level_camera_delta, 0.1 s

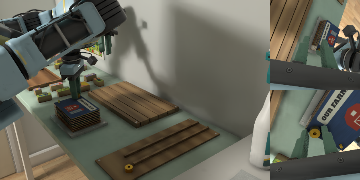R -235 422 975, 0 100 1, -15 1 -99, 27. L -124 286 1056, 7 77 -63, -62 -47 -63, 24. Base. Camera 1278, -2 39 92, 100 5 0

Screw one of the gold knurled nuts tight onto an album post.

R501499500500451500504 L500500500 B500500500
